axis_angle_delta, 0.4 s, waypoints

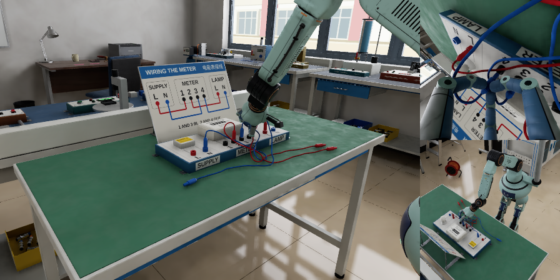R 601 -161 85, 48 -54 -69, 48 82 -31, 8, tips 0 -15 133, 7 4 130, -11 8 133. Base. Camera 27 742 423, 61 -71 -35, -76 -65 2

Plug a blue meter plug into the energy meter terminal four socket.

position: 0.5 -0.1 -0.9; rotation: -0.65 0.76 0.05 0.6; gripper: 0.0; thumb: 0.0 0.5 -0.3; index: -0.1 -0.1 0.0; middle: 0.6 -0.5 -0.5
